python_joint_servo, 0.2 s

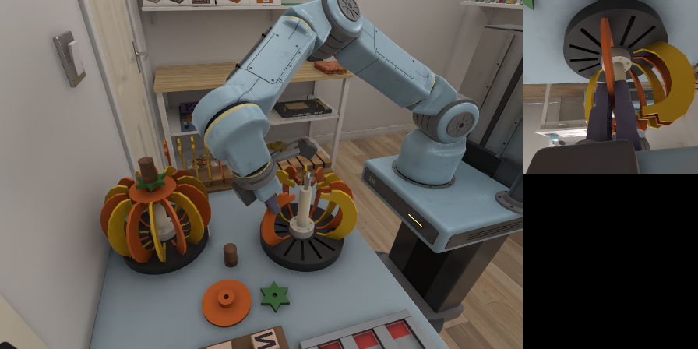R joints 9 55 52 76 -68 109 -8, 574 155 981, -37 -12 -92, 30 -96 0, 4. Torso joints 524. Camera 705 519 1311, -24 -79 -56, -96 28 1
arm.servo_j([0.166, 0.965, 0.910, 1.331, -1.194, 1.898, -0.148])
arm.gripper.move(0.004)
torso.move(0.524)

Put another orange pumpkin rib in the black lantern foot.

arm.servo_j([0.166, 0.965, 0.910, 1.331, -1.194, 1.897, -0.147])
arm.gripper.move(0.000)
